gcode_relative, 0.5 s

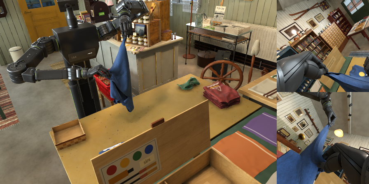R 531 22 372, 48 66 -58, 34 47 82, 0, tips 14 34 104, 18 45 106, 4 41 107, -11 40 103, -25 42 93. L 541 139 572, 35 -17 -92, -83 40 -39, 0, tips 10 -41 102, 18 -39 104, 3 -43 106, -11 -38 102, -23 -40 92. Base. Camera 1544 -347 888, -75 41 -52, 51 85 -8

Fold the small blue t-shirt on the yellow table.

T1 G91 G1 X-4.7 Y-13.6 Z7.6 A0.0 B0.0 C0.0 S80.1
T1 M100 (thumb) -3.8 -61.3 10.6
T1 M100 (index) 0.8 51.4 4.9
T1 M100 (middle) 0.3 43.7 1.5
T1 M100 (ring) 0.7 36.1 -1.8
T1 M100 (little) 2.7 34.0 -5.3
